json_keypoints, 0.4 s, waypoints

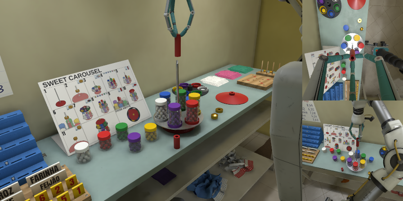R 572 -222 399, 0 0 -100, -88 47 0, 18, tips 0 -16 199, 13 8 199, -13 7 199. Base. Camera -36 434 527, 70 -58 -41, -66 -75 -6
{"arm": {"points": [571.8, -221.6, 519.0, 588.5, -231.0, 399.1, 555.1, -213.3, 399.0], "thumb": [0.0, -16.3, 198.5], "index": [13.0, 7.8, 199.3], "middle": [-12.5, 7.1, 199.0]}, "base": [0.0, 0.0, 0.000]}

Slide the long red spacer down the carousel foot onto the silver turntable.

{"arm": {"points": [572.6, -218.7, 514.2, 582.8, -224.1, 394.2, 562.5, -213.4, 394.2], "thumb": [0.0, -5.5, 195.5], "index": [-2.0, -2.2, 193.3], "middle": [1.0, -0.4, 193.9]}, "base": [-0.1, 0.0, 0.000]}
